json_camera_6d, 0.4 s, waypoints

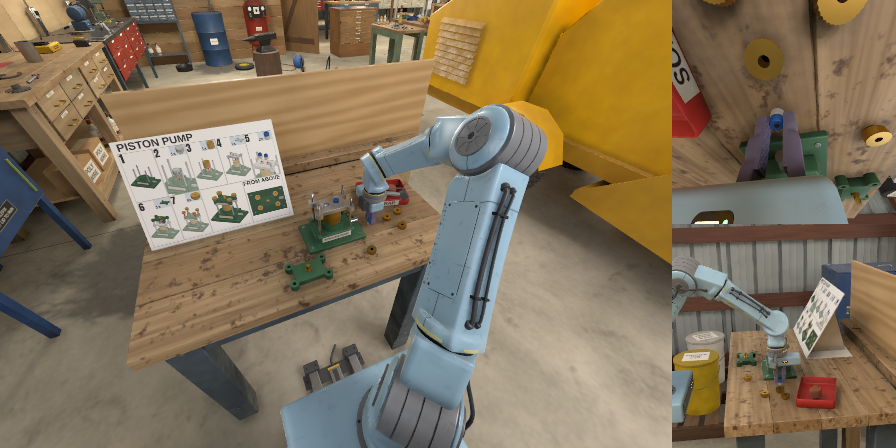R 111 -14 814, 1 72 69, 38 64 -67, 15. Base. Camera 573, 0 -73 -69
{"arm": {"position": [0.111, -0.014, 0.814], "rotation": [0.924, -0.269, 0.273, 0.383, 0.637, -0.669], "gripper": 0.015}, "base": [0.000, 0.000, 0.000]}

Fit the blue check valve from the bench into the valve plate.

{"arm": {"position": [0.110, -0.017, 0.812], "rotation": [0.923, -0.270, 0.273, 0.384, 0.638, -0.668], "gripper": 0.008}, "base": [0.000, 0.000, 0.000]}
